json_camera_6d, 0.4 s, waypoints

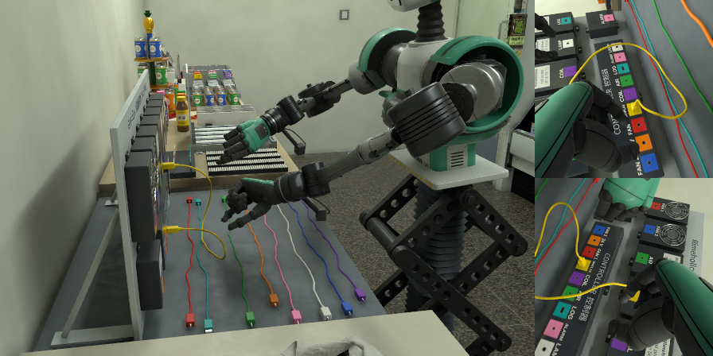R -111 -48 1291, -86 45 24, -12 28 -95, 13, tips 15 27 124, 15 67 125, 6 44 74, -10 40 66, -22 39 60. L -85 98 1154, -77 62 -13, 43 36 -83, 13, tips 15 -27 124, 15 -66 126, 7 -43 73, -10 -41 65, -21 -39 59. Base. Camera 1336, -1 -95 -32
{"right": {"position": [-0.111, -0.048, 1.291], "rotation": [0.497, 0.846, 0.191, -0.117, 0.284, -0.952], "gripper": 0.013, "thumb": [0.015, 0.027, 0.124], "index": [0.015, 0.067, 0.125], "middle": [0.006, 0.044, 0.074], "ring": [-0.010, 0.040, 0.066], "little": [-0.022, 0.039, 0.060]}, "left": {"position": [-0.085, 0.098, 1.154], "rotation": [0.468, 0.700, 0.540, 0.425, 0.357, -0.832], "gripper": 0.013, "thumb": [0.015, -0.027, 0.124], "index": [0.015, -0.066, 0.126], "middle": [0.007, -0.043, 0.073], "ring": [-0.010, -0.041, 0.065], "little": [-0.021, -0.039, 0.059]}, "base": [0.000, 0.000, 0.000]}

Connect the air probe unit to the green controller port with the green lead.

{"right": {"position": [-0.107, -0.020, 1.396], "rotation": [0.431, 0.901, -0.046, -0.575, 0.235, -0.784], "gripper": 0.013, "thumb": [0.015, 0.027, 0.124], "index": [0.015, 0.067, 0.125], "middle": [0.006, 0.044, 0.074], "ring": [-0.010, 0.040, 0.066], "little": [-0.022, 0.039, 0.060]}, "left": {"position": [-0.046, 0.120, 1.052], "rotation": [0.339, 0.587, 0.735, 0.802, 0.228, -0.552], "gripper": 0.013, "thumb": [0.015, -0.027, 0.124], "index": [0.015, -0.066, 0.126], "middle": [0.007, -0.044, 0.074], "ring": [-0.010, -0.041, 0.065], "little": [-0.021, -0.039, 0.059]}, "base": [0.000, 0.000, 0.000]}
